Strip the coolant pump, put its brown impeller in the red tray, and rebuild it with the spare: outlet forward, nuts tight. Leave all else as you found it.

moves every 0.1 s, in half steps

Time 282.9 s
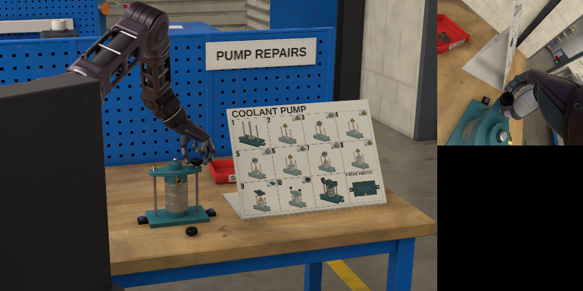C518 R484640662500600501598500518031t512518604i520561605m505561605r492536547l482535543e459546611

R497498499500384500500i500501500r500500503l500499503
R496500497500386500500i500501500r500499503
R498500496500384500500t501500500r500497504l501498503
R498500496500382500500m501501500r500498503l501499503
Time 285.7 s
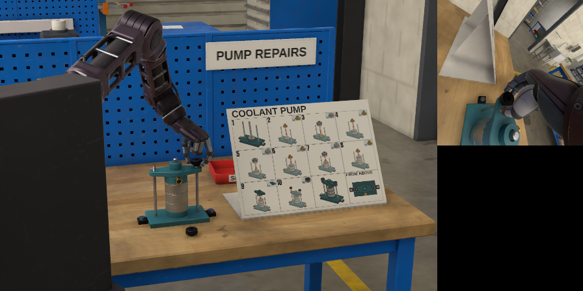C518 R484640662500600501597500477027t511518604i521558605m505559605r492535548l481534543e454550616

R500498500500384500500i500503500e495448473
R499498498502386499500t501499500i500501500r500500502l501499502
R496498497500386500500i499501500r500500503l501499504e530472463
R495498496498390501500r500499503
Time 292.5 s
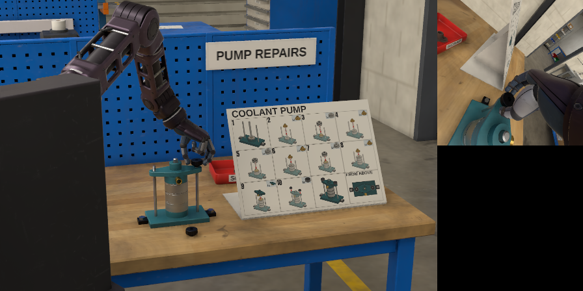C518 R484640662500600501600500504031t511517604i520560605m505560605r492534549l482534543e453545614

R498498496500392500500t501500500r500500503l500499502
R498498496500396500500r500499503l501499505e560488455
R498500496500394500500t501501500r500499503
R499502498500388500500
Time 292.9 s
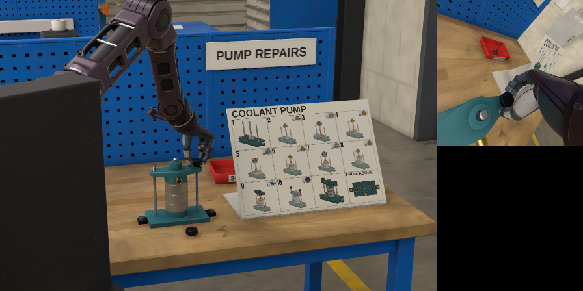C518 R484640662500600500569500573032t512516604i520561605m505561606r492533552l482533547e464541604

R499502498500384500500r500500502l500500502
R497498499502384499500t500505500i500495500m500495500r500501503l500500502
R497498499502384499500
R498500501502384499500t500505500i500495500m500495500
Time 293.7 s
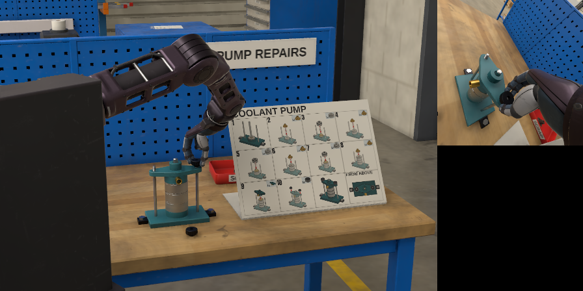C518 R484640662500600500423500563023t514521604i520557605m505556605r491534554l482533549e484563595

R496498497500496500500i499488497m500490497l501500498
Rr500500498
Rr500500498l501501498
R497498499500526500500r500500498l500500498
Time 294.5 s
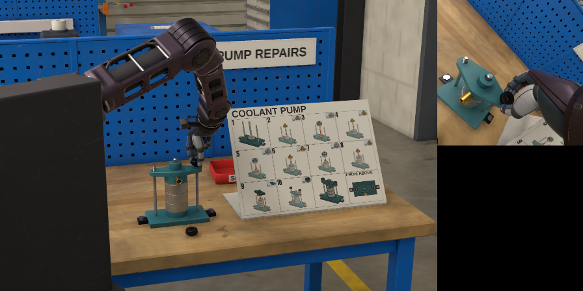C518 R484640662500600500472500596022t511522604i521556605m505556605r492534549l482533544e482552591

R497498499500616500500t503515496i498493498m500493498r500501498l500501499
R498498501500616500500t503514496
R498496501500618500500t503517495i498492497m500492497
R497498499500614500500t503518495i498491498r499501499l500501499
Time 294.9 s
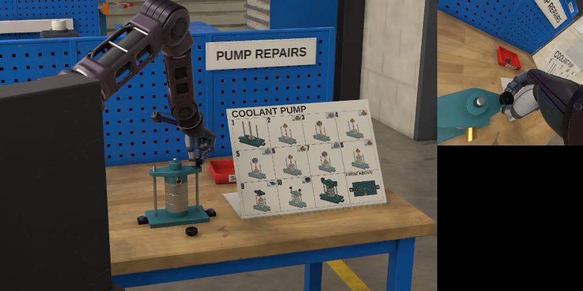C518 R484640662499600500544500590022t512521604i520556605m505556605r492535548l482534543e467542602

R498498501500606500500e401498570
R498498501500602500500t503521493i499490497m499491496e442516549
R498498501500606500500t503520494m500492497r500501500
R499498498498612501500t504519494i499492497
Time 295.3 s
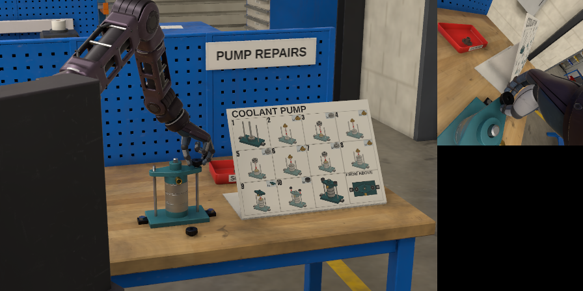C518 R484640662500600501597499524022t511521604i520555605m505556605r491535547l482535543e454544613

R497498499499610503500i498492498
R497498499499594503500t502512497i499495499m500495499
R497498499500560500500t500503500i500498500m499498500
R497498499500514500500t499498500i500501500m499501500
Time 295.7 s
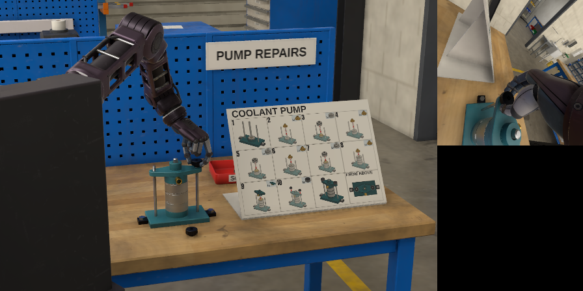C518 R484640662500600500592500460023t512521604i521557605m505557605r491536547l482535542e455554618

R497498499500452500500t500496500i500503500m500503500
R500498500502406499500t500496500i500503500m500503500e494450476
R500496500502388499500
R500496500502384499500r500499501l500500501
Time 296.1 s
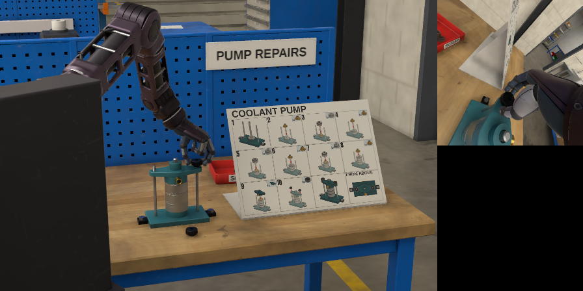C518 R484640662501600500599499512030t511517604i521560605m505560606r491536547l482535542e454546614

R499498498500386500500t501500500i499501500m500501500r500499504l500499503
R498500496498388501500i499501500r500499503l500498505e564486450
R497500495498388501500r500498503
R498500496501386502500r500499504l500500503
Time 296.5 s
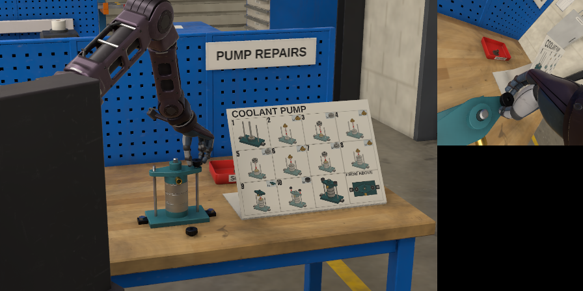C518 R484640662500600500560500580032t512517604i520561605m505561606r492534551l482533547e464542604

R499500498502384499500l501500501
R499500498502384499500t500505500i500495500m500494500r500500504l501500503
R499500498502386499500r500500502
R498500501502386499500t500505500
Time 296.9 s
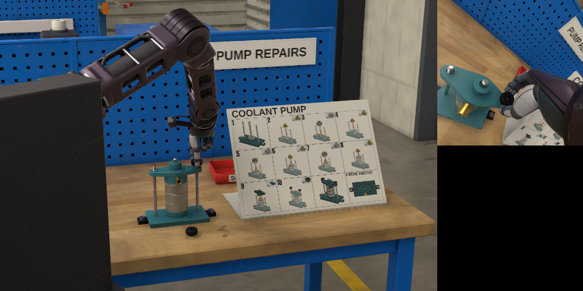C518 R484640661500600500480500598025t512520604i520558606m505558606r492534555l482533550e481551591

R498500501500386500500t501504499m500497498
R497500499500406500500t501513496i499494498m500494497r500500498l500500498
R497500499500486500500t501521493i498490497m500491496
R495498498498568501500t501521493i498489496r500500497
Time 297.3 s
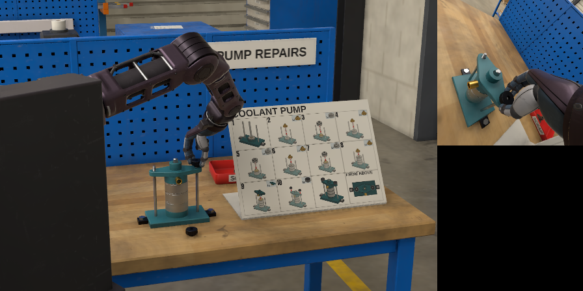C518 R484641662500600501432499573022t513521604i520557605m505555604r492534554l482533549e484560593

R496496497498610501500t501522493i498489497m500492497l501500498
R497498499500618500500m500491497r500500498
R496496500500618500500i499489497r500500498l501500498
R497496499500618500500r500500498l500500498
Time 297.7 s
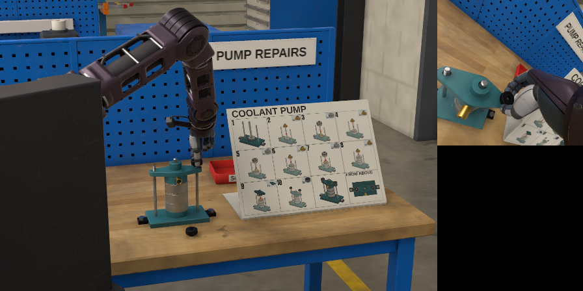C518 R484640662499600500506500600022t511522604i520556605m505556605r492533552l483533547e478547594

R498498501500616500500
R498496501500614500500t504520494i498490497r500500498l500500498
R498496501500610500500t504518494i498491497m500492497r500501498
R498498501502606499500t503516496i498493498m500494498l500501498e423508559
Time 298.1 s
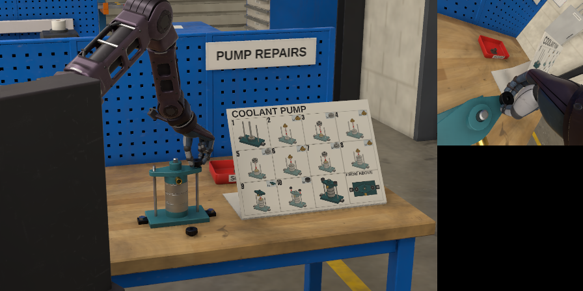C518 R484640662499600500577500564022t512521604i520556605m505556605r492534549l482533545e458541608

R498498501502608499500t503515496m500495498r500501499
R497498499498612501500i499494498r500501499
R497498499499612503500l500501499
R496498500499602503500t503513497i499495499
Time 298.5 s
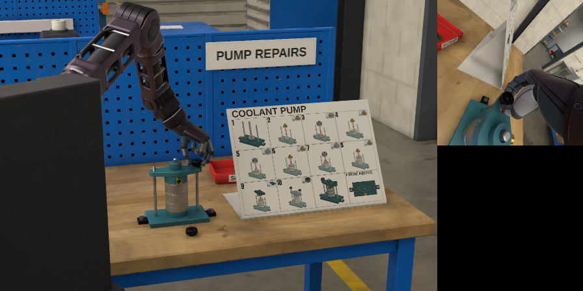C518 R484641661500600500599500490023t512521604i520556605m505556605r492535548l482534543e454548616

R497498499501570502500t501505499i499498499m500498499
R497498499501530502500t500498500i499500500m500501500l500499501
R498498501500472500500t499496500i500502500m500502500r500499501
R498498501502420499500t500495500i500503500m500503500e492458481
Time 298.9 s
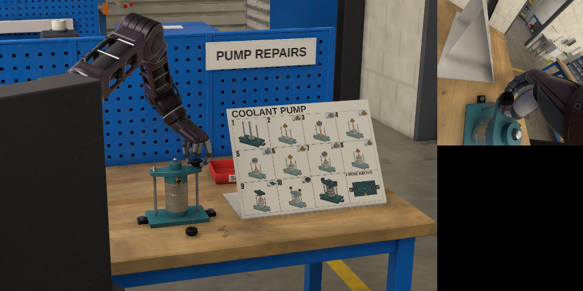C518 R484641662500600500594500467026t512519604i520558605m505558605r492535548l482534544e455553617

R500496500502390499500
R499496498502384499500t500498500
R499498498500388500500m500502500r500500502l500500501
R498500496498392501500t501501500i500501500r500500503l501498502e546482460
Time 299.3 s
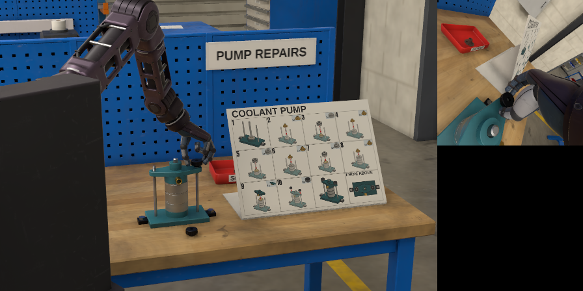C518 R484640662500600501589500545032t512516604i520561605m505560605r492534549l482534544e454542612

R498500496500392500500r500499503l501499504
R498500496500388500500r500499503
R499500498502384499500
R499500498502384499500t500502500i500498500m500498500r499501503l500500503
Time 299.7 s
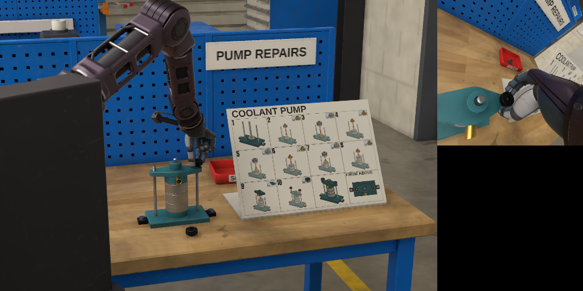C518 R484640662499600500540501592032t512517604i520561605m505562605r492533553l482533548e473544597

R497500499502384499500t500504500i500496500m500495500
R498498501502384499500i500496500r500501502
R498500501500384500500t500504500i500496500m500496500
R498500501500388500500t500501500i499500500m500499500
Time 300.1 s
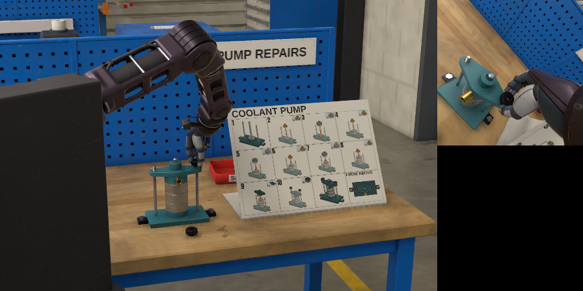C518 R484640662500600500449499586026t513519604i520558605m505558605r492534555l482533550e484557591

R497498499500418500500t501510498i499496499m500496498r500500499l500500499
R496498497500462500500t501518495i499492498m500493497r500500497l500500498
Rt501521493i499489497m500491496l501500498
Rt501520494l501500498
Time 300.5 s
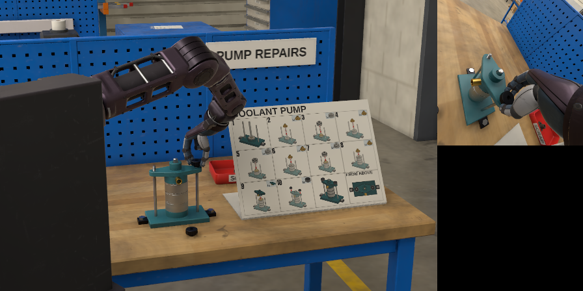C518 R484641662500600501421499561023t513522604i520557605m505557605r492534553l482533549e484564595

Rt502520494i498489497m500490497r500500498l501500498
R496498500500516500500r500500498
R496498500500556500500r500500498l500500498
R497498499500594500500
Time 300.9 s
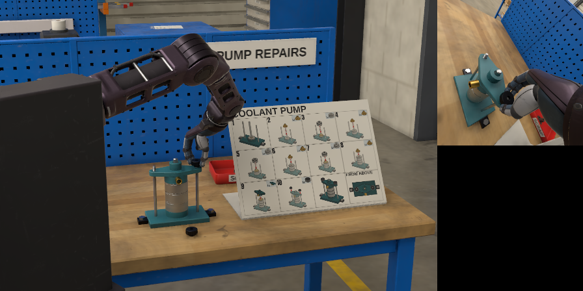C518 R484641662500600500432500573022t512521604i520556605m505556605r492534551l483533546e484561593

R497498499500614500500t502521493i499490497r500500498l500500498
R497498499500618500500
R497498499500618500500
R497498499500618500500r499501498l500501499
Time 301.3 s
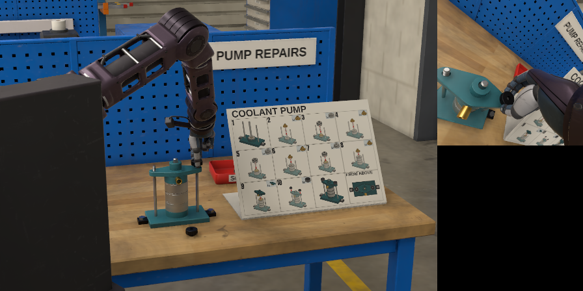C518 R484641662500600500507500600022t511522604i520556605m505556605r492534549l482533545e478547594

R498496501500618500500t504520494
R498496501500614500500
R498498501500610500500t504518495i498492498m500492497r500501499l500501499
R498498501500608500500t504517495m500493497e431510554
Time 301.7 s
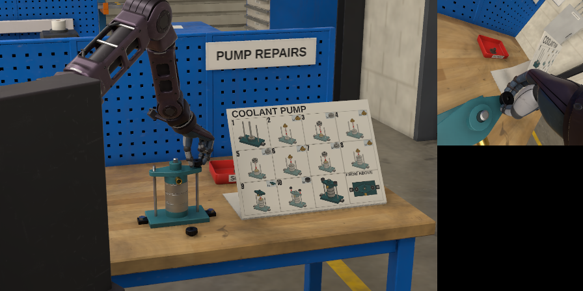C518 R484641662500600500572500570022t511521604i520556605m505556605r491535548l482534544e458541609

R498498501500610500500t503515496i499493499r500501499
R497498499501612502500t504515496i499494499m500494498
R497498499498608501500i499494498l500501500
R497498499498600501500t503511497i499495498m500495498
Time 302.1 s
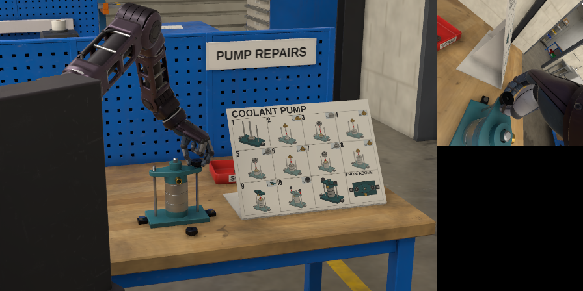C518 R484641661500600500599500488023t512521604i520557605m505556605r491536547l482535543e455549615

R497498499501568502500t500504499i500498499m500498499l501500500
R497498499501526502500t499499500i500501500m500501500l500499500
R498498501500466500500t499496500i500503500m500503500
R500498500502414499500t500495500i500504500m500504500e496454480
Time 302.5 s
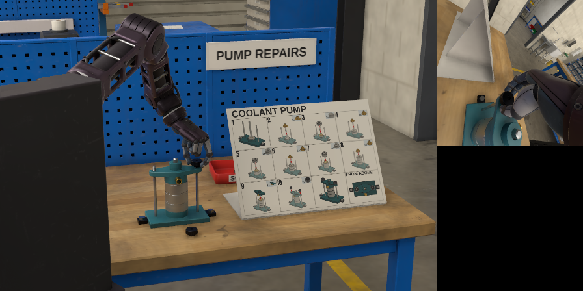C518 R484641662500600500595500468027t512519604i520559605m505559605r491536547l481535543e456553617

R500498500502388499500i500503500
R499496498502384499500t500498500r500500501l501500501
R499498498500388500500t501500500r500499503l501500503
R498498496498392501500r500497504l500499503
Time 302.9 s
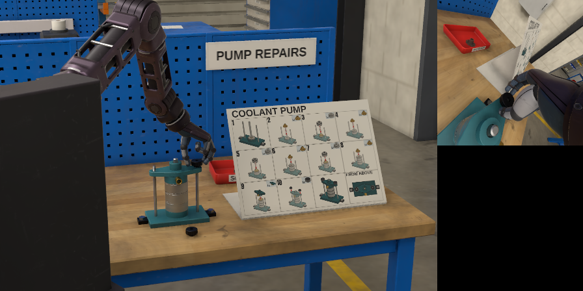C518 R484640662500600501592499538033t512516604i520561605m505562605r492536547l482534543e455542611

R498500496500392500500r500499505l500499505
R498500496501388502500
R498500496501386502500t500501500r500500502l501499503
R499500498502384499500t500503500i499497500m500496500r500500503l501500502
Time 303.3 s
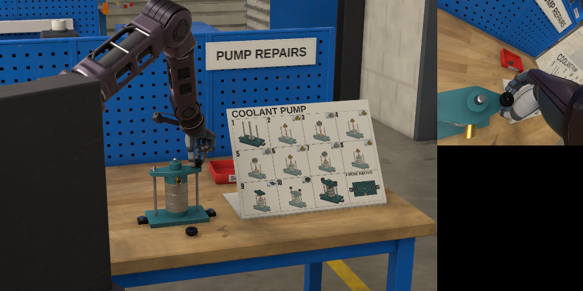C518 R484640662499600500528500596032t512516604i520561605m505562605r492534553l482533549e473544597

R497500499502384499500t500504500i499495500m500495500
R498500501502384499500t500504500m500495500
R500500500502386499500t500504500i500497500m500499500
R497500499502392499500t500502500i500499500m500499500
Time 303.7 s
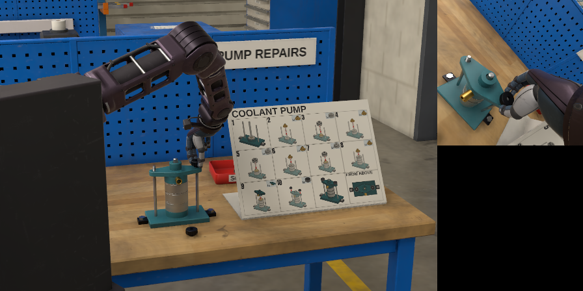C518 R484641662500600501448499585026t513519604i520558605m505558606r492534555l482533550e484557591

R496498497500458500500t501511498i500494499m500495498r500500499l500500498
R496498500498548501500t501518495i499490497m500490496r500500497
R496498497498602501500t501521493i499489497m499490496
R496496497500616500500t502523493i498489497m499490497l501500498
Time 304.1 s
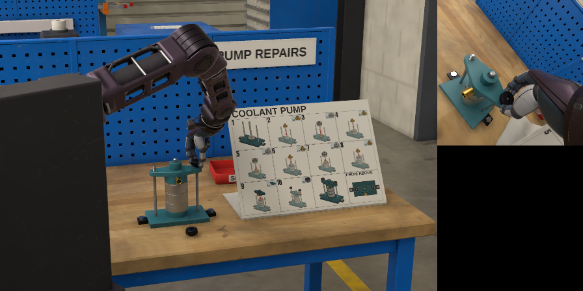C518 R484641662499600500459500591022t511521604i520556605m505556605r492534553l482533548e484555591

R497496499500616500500t504522493i498489497m499489496r500500498
R496496500500616500500m500489496r500500498l501500498
R497498499500616500500t504520494r500500498l500500498
R497496499500616500500t504518495i498491497m500492497r500500498l500500498e384466584
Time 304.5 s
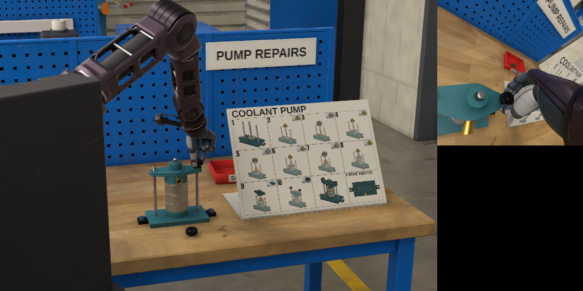C518 R484641662499600500539500592022t511521604i520556605m505556605r492534551l483533546e471544599

R497496499500608500500t504515496i499492498m500493498r500500498l500500498
R496498502499594498500t503513496i499493498m500495498r500501498e393500571
R498498501500588500500t502511497i499494498e442516544
R498498501501598502500t503510498i499495499m501496499r500501499l500501499
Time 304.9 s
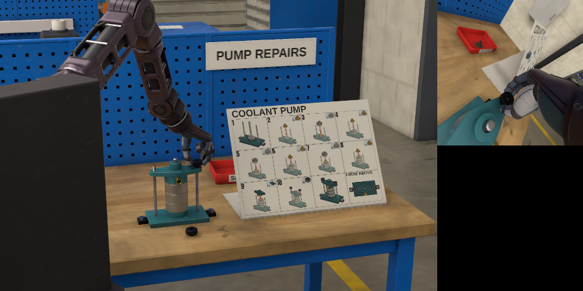C518 R485641662500600501590499543023t511520604i520556605m505556605r492534549l482533544e451542613

R497498499501608502500t503514497i499494499m500495499
R496498500498608501500t504521494i498491497m500492497r500501499
R496498500499596503500t503515496i498493498m500494498
R497498499499562503500t501504499i500498499m500498499
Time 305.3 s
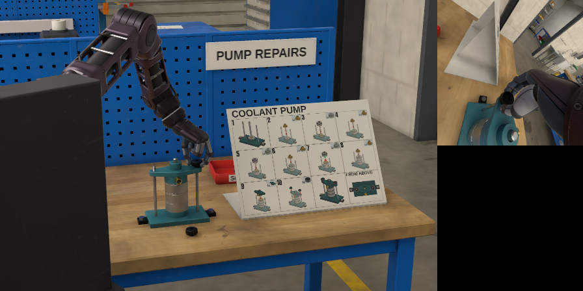C518 R484641662500600500595500469022t512521604i520557605m505556606r492535548l482534543e452551618

R497498499501520502500t500497500i500501500m500501500r500499501
R498498501502460499500t500495500i500503500m500503500
R500498500502410499500t500495500i500503500m500503500e491452480
R500498500502386499500
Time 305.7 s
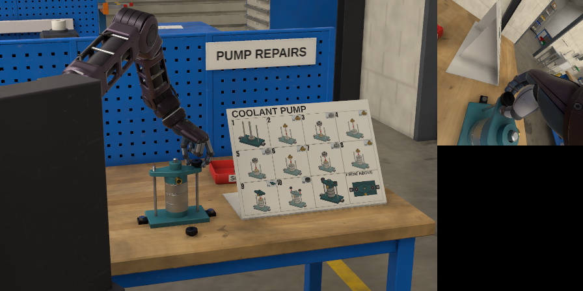C518 R484641662500600500599500489030t512517604i520559605m505560606r492534548l482534543e452548617

R499496498502386499500t500499500i500502500m500502500r500500501l500500501
R499498498500396500500r500499502l500500502e510470476
R498500496498406501500t501501500r500500505l500499502e559486457
R498500496498404501500r500500504l500499505
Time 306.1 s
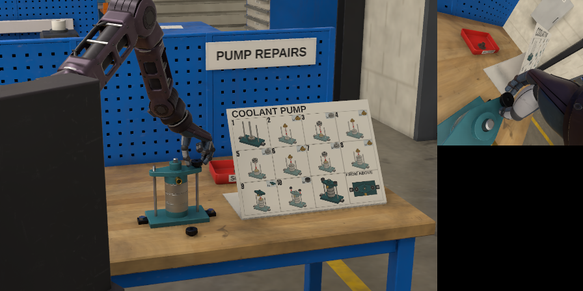C518 R484640662500600500580500560032t512516604i520561605m505561606r492534551l482534545e455541610

R498500496500394500500r500500503
R499498498502388499500r500500502
R497500499502384499500
R499500498502384499500t500504501i500495500m500494500r500500502l501500501
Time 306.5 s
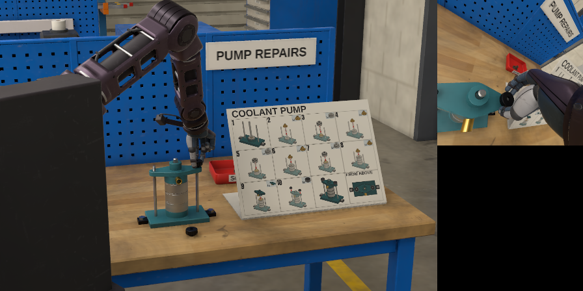C518 R484641662499600500514500599032t512517604i520561605m505561606r492534554l482533549e476546595

R499500498502384499500
R498500501502384499500t500505500i500495500
R498500501500384500500t500504499m500497499
R497498499500410500500t501513496i499494498m500495497r499500498l500500498
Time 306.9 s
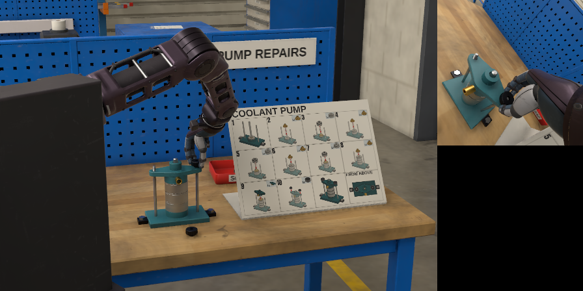C518 R484641662500600501435499576025t513520605i521558606m505557606r492534556l483533550e485561592

R496498497500454500500t502520494i498490497m500491496
Rt501521493i498489496m500491496r500500497l500500498
Rt501522493i498488496m500490496l500500498
Rr500500498
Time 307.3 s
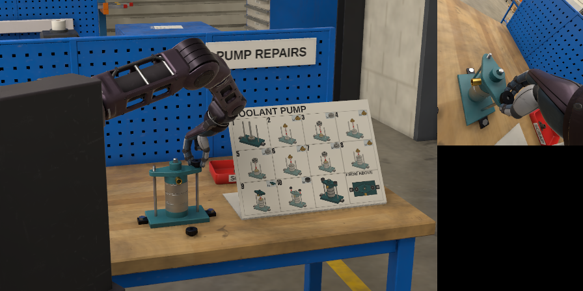C518 R484641662500600501421499562022t513522604i520557605m505556605r492534553l482533548e485565595

R496496497500508500500i498488497r500500498l501500498
R496496497500546500500r500500498
R496496500500588500500
R497496499500612500500t503520494i498490497m500490497r500500498l500500498
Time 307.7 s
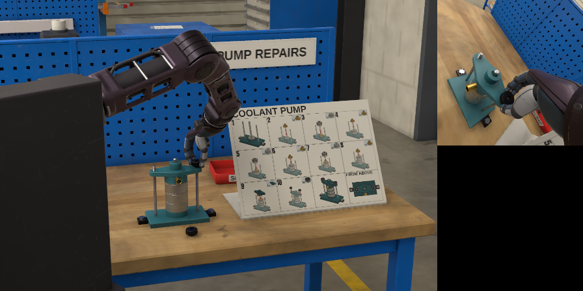C518 R484641662500600500444500583022t511521604i520556605m505556605r492533551l483533546e485558591

R497496499500616500500t504518494i499491497m500491497r500500498
R497496499500616500500t504515496i499492498m500492498
R496496500500616500500t504513497i499494498m500494498r500501498l500501499
R497496499500618500500t503512497
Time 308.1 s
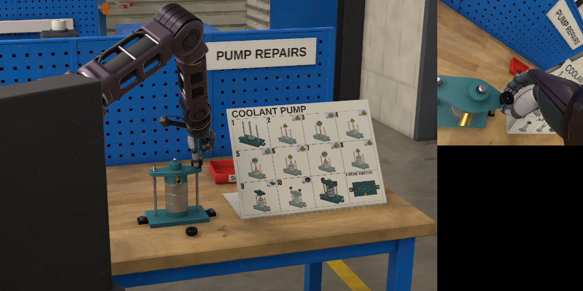C518 R484641662499600500523500597022t512521604i521556605m505556606r492534549l482534544e474545596

R497496499500614500500t503510498i499495499m500495498l500501499e377468588
R497498499500600500500r499501499
R496498500499586498500t502513497i498494499l500501499e376502577
R496498502502578499500e426514548
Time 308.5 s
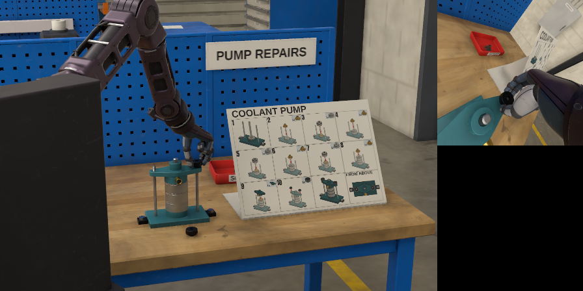C518 R484641661500600500582500557023t512521605i521556605m505556605r491535547l482535543e450541613

R499498503502590499500t503512497r500501500
R500498500501604502500
R497498499499608503500t505512497i500496498r500501500
R496498497499602503500i500496499
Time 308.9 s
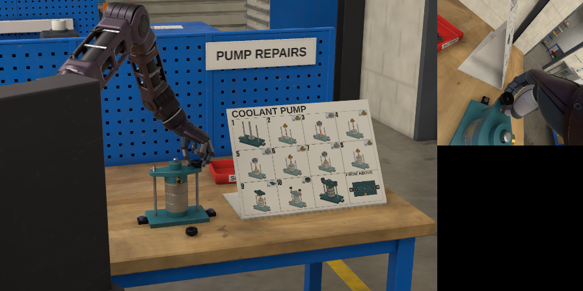C518 R484641662500600501600500490023t511520604i520556605m505556605r492536547l482535543e448548618

R496498497499572503500t504513497i499494498m500494498
R497498499499536503500t504517495i498491498m499491497
R497498499500514500500t504521493i498488496m499489496
Rt504522493
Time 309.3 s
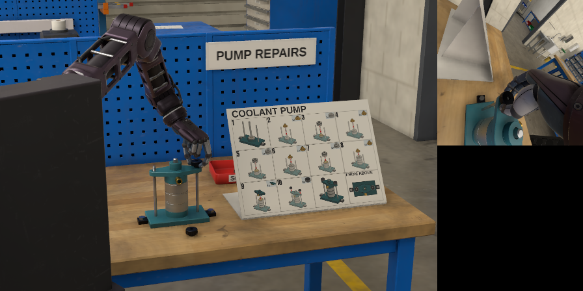C518 R484641661500600500590500457022t513522604i520557605m505556605r491536547l482535543e450554620

Rt503521493
hold
Rt503519494i498489497m500491496
Rt501511497i499494498m500495498
Rt500501500i500499500m500499500
Rt500498500i500502500m500502500
Rt500496500i500504500m500504500
hold
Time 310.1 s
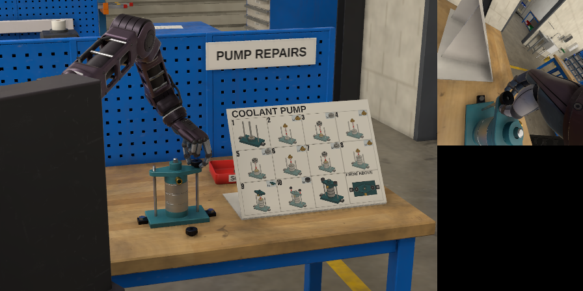C518 R484641662500600500590500457027t513519604i521559605m504559605r492536547l482535543e450554620

hold
R499498498m500502500r500500501l500499502
Rt500499500m501501500r500499503l500499503
R499492498t500495500i499504500m501505500r500497504l501498505
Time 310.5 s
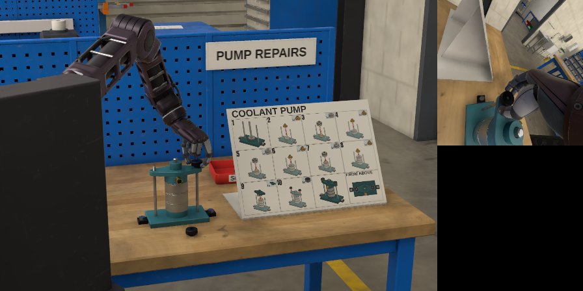C518 R484641662500600500590500457032t513517604i521562605m505562605r492535549l482534545e450554620

R499482498r500499505l500499503
R500470496l500500503
R499460494r500501503l500500501
R498458488500496500500r500500502l500500501
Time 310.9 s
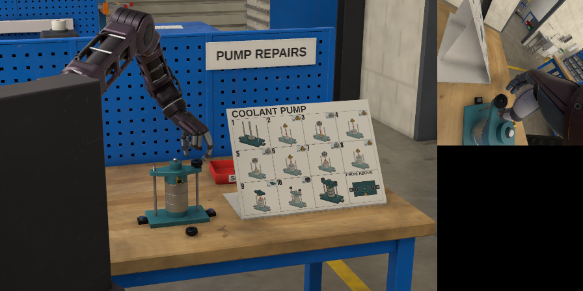C518 R484636661500600500590500457040t513513604i520565605m505566605r492534553l482534548e450550618

R497466481500490500500l500500501
R498480474500484500500r500500501
R496492466500482500500r500500501e491466482
R495496464500482500500
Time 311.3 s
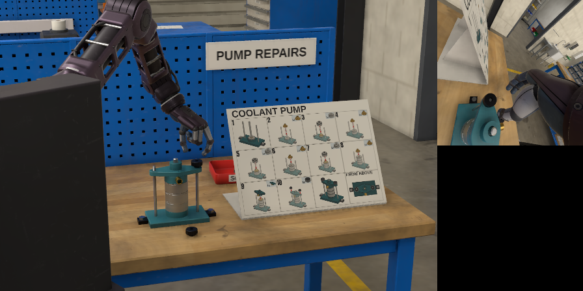C518 R484631656500600501595501467040t513513604i520565605m505566605r492534555l482534549e449542614

R497500468500480500500l501500501
R497506470500476500500
R497516465499470498500
R496528462499466498500l500499500
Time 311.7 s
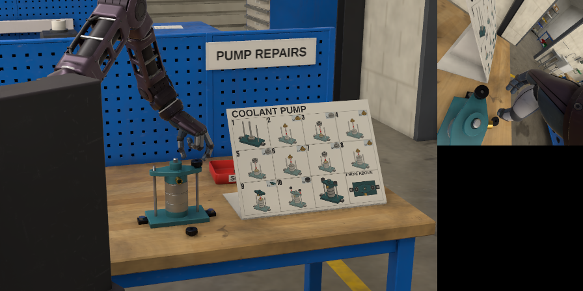C518 R483633649500600500599500486040t513513604i520565605m505566605r492534555l482534550e447537611

R495542457500464500500
R495550460500466500500
R496554462500468500500e499522516
R497552468500474500500e539524504
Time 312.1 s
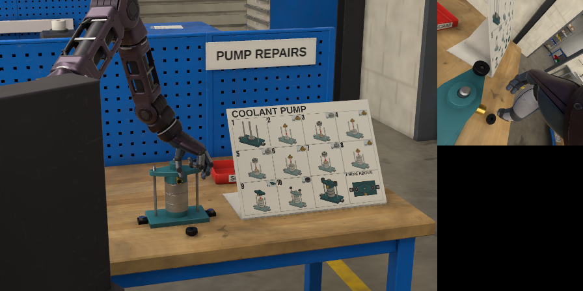C518 R482644641500600500599500510040t513513604i520565605m505566605r492534555l482533550e443538614

R498544474500478500500e558524494
R498540479500478500500e566528488
R497548477500472500500e578536481
R496554475500468500500e583548481
